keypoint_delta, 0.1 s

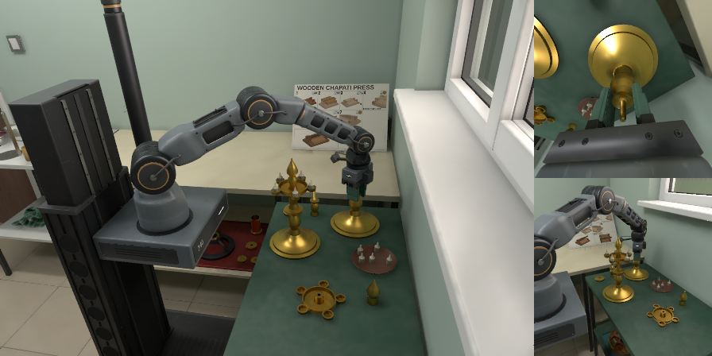R 247 637 1054, 0 100 0, 70 0 71, 29. Base. Camera 757, -3 47 88, 100 6 0

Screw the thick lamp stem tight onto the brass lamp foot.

R499500500497500524504500476 B500500500
